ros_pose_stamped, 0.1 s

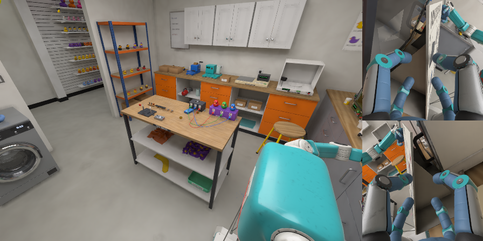R 579 -220 196, 15 97 -21, 25 -24 -94, 45, tips 0 -29 123, 29 0 123, 0 29 123, -29 0 123. L 578 235 191, 12 -97 -21, -25 -23 94, 44, tips 0 29 123, 30 0 123, 0 -29 123, -30 0 123. Base. Camera -156 -551 806, -45 72 -52, 85 53 -1
right_pose: {position: {x: 0.5786, y: -0.2199, z: 0.1961}, orientation: {x: -0.776, y: -0.055, z: -0.138, w: 0.613}}
right_gripper: {position: 0.0448}
right_thumb: {thumb_x: 0.0000, thumb_y: -0.0289, thumb_z: 0.1233}
right_index: {index_x: 0.0295, index_y: 0.0000, index_z: 0.1231}
right_middle: {middle_x: 0.0000, middle_y: 0.0293, middle_z: 0.1233}
right_ring: {ring_x: -0.0294, ring_y: 0.0000, ring_z: 0.1231}
left_pose: {position: {x: 0.5784, y: 0.2353, z: 0.1911}, orientation: {x: 0.775, y: -0.063, z: 0.127, w: 0.615}}
left_gripper: {position: 0.0443}
left_thumb: {thumb_x: 0.0000, thumb_y: 0.0287, thumb_z: 0.1233}
left_index: {index_x: 0.0304, index_y: 0.0000, index_z: 0.1228}
left_middle: {middle_x: 0.0000, middle_y: -0.0290, middle_z: 0.1234}
left_ring: {ring_x: -0.0295, ring_y: 0.0000, ring_z: 0.1233}
base: {forward: 0.0000, left: 0.0000, turn_left: 0.000}

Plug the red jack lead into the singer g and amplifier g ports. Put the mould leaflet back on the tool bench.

right_pose: {position: {x: 0.5787, y: -0.1909, z: 0.1965}, orientation: {x: -0.776, y: -0.056, z: -0.138, w: 0.613}}
right_gripper: {position: 0.0358}
right_thumb: {thumb_x: 0.0000, thumb_y: -0.0239, thumb_z: 0.1233}
right_index: {index_x: 0.0245, index_y: 0.0000, index_z: 0.1231}
right_middle: {middle_x: 0.0000, middle_y: 0.0243, middle_z: 0.1233}
right_ring: {ring_x: -0.0244, ring_y: 0.0000, ring_z: 0.1231}
left_pose: {position: {x: 0.5785, y: 0.2063, z: 0.1915}, orientation: {x: 0.775, y: -0.063, z: 0.127, w: 0.616}}
left_gripper: {position: 0.0344}
left_thumb: {thumb_x: 0.0000, thumb_y: 0.0237, thumb_z: 0.1233}
left_index: {index_x: 0.0272, index_y: 0.0000, index_z: 0.1228}
left_middle: {middle_x: 0.0000, middle_y: -0.0230, middle_z: 0.1234}
left_ring: {ring_x: -0.0245, ring_y: 0.0000, ring_z: 0.1233}
base: {forward: 0.0000, left: 0.0000, turn_left: -0.001}
